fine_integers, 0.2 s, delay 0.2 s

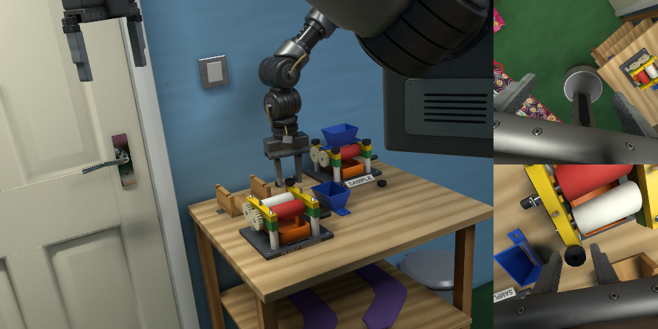R 522 -263 123, 0 0 -100, 71 71 0, 41. L 556 225 518, 0 0 -100, 0 -100 0, 110. Base. Camera -55 778 611, 53 -78 -34, -84 -52 -12
52201,-26346,12339,12042,28994,-39,4103,55559,22515,51801,31416,-3,-7,11000,0,0,0

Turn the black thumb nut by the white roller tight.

52221,-26348,12320,17660,25971,-54,1803,55555,22545,51799,31410,-5,-1,11000,2,0,-2
